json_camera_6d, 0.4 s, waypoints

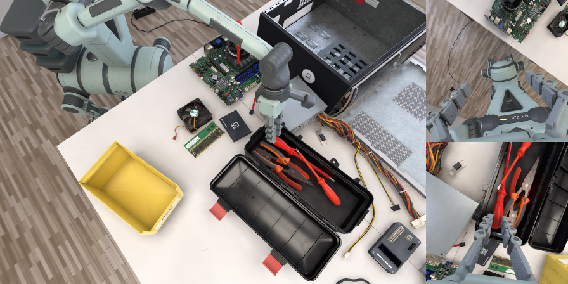R 177 -25 710, 18 61 77, -59 69 -41, 19. L -143 -563 710, 5 38 92, -9 92 -37, 116. Camera 764, -5 -38 -92
{"right": {"position": [0.177, -0.025, 0.710], "rotation": [0.786, 0.386, -0.484, -0.593, 0.693, -0.410], "gripper": 0.019}, "left": {"position": [-0.143, -0.563, 0.710], "rotation": [0.995, 0.065, -0.082, -0.091, 0.923, -0.374], "gripper": 0.116}}

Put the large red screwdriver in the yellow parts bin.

{"right": {"position": [0.154, -0.048, 0.681], "rotation": [0.783, 0.510, -0.355, -0.606, 0.753, -0.256], "gripper": 0.000}, "left": {"position": [-0.143, -0.562, 0.710], "rotation": [0.995, 0.065, -0.082, -0.091, 0.923, -0.373], "gripper": 0.116}}
